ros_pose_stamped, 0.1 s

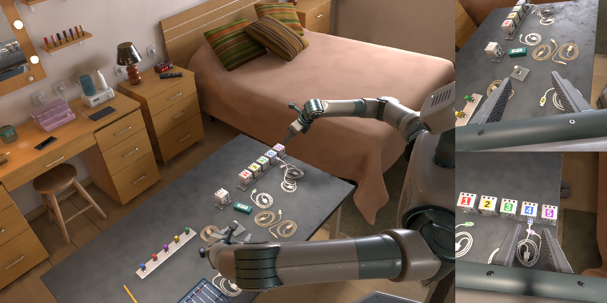R 617 -507 208, 49 -20 -85, -38 -92 -1, 40. L 656 90 192, 11 -79 -60, -99 -3 -13, 77. Camera 258 897 1292, 35 -71 -62, -93 -36 -11
right_pose: {position: {x: 0.6170, y: -0.5075, z: 0.2078}, orientation: {x: 0.942, y: -0.189, z: 0.271, w: 0.050}}
right_gripper: {position: 0.0398}
left_pose: {position: {x: 0.6565, y: 0.0903, z: 0.1920}, orientation: {x: 0.622, y: -0.643, z: 0.361, w: 0.266}}
left_gripper: {position: 0.0770}

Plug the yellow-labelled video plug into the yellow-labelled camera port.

right_pose: {position: {x: 0.6171, y: -0.5075, z: 0.2086}, orientation: {x: 0.942, y: -0.189, z: 0.271, w: 0.050}}
left_pose: {position: {x: 0.6630, y: 0.0954, z: 0.1554}, orientation: {x: 0.590, y: -0.712, z: 0.285, w: 0.252}}
left_gripper: {position: 0.0720}
